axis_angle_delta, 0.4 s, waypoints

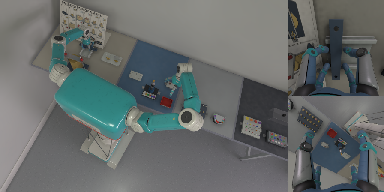R 338 -363 1281, 0 0 -100, 0 100 0, 126, tips 0 -73 123, 72 0 123, 0 72 123, -72 0 123. L 514 482 875, -1 -1 -100, -59 -80 2, 53, tips 0 33 123, 33 0 123, 0 -33 123, -33 0 123. Base. Camera -293 -350 2419, 38 10 -92, 47 -88 10

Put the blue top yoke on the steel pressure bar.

right position: 0.0 0.0 0.0; index: 0.0 0.0 0.0; ring: 0.0 0.0 0.0
left position: 0.0 -0.1 -0.1; gripper: 4.2; thumb: 0.0 -0.8 0.0; index: -0.9 0.0 0.0; middle: 0.0 0.8 0.0; ring: 0.8 0.0 0.0
base: 0.0 0.0 0.0
